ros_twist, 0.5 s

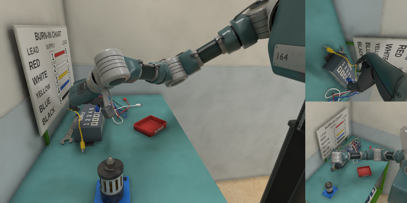R 623 -183 945, -9 -70 -71, 99 -2 -10, 47, tips 16 4 124, 15 88 125, 6 43 74, -10 40 67, -21 39 59. Base. Camera 516 367 1194, -17 -91 -39, -98 17 4

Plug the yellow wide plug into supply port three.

twist: {linear: {x: 0.045, y: 0.101, z: -0.017}, angular: {x: 0.64, y: 0.14, z: -0.16}}
gripper: {position: 0.018}
thumb: {thumb_x: 0.000, thumb_y: 0.036, thumb_z: 0.000}
index: {index_x: 0.000, index_y: -0.032, index_z: 0.000}
middle: {middle_x: 0.000, middle_y: 0.000, middle_z: 0.000}
ring: {ring_x: 0.000, ring_y: 0.000, ring_z: 0.000}
little: {little_x: 0.000, little_y: 0.000, little_z: 0.000}
cmd_vel: {linear: {x: 0.000, y: 0.000}, angular: {z: 0.000}}
